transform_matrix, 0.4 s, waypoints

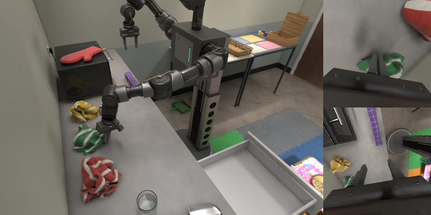R 430 -160 1272, 0 0 -100, -100 0 0, 60. L 738 252 952, 26 1 -97, 92 29 25, 4. Camera 766 1016 1739, -33 -70 -63, -90 43 0
right matrix: -0.001 -1.000 0.000 0.430 -1.000 0.001 -0.005 -0.160 0.005 0.000 -1.000 1.272; gripper: 0.060
left matrix: -0.282 0.923 0.261 0.738 0.957 0.291 0.007 0.252 -0.070 0.252 -0.965 0.952; gripper: 0.004

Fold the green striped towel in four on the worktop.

right matrix: -0.001 -1.000 0.001 0.430 -1.000 0.001 -0.006 -0.160 0.006 -0.001 -1.000 1.272
left matrix: -0.267 0.929 0.255 0.712 0.961 0.277 -0.006 0.243 -0.076 0.244 -0.967 1.032; gripper: 0.003
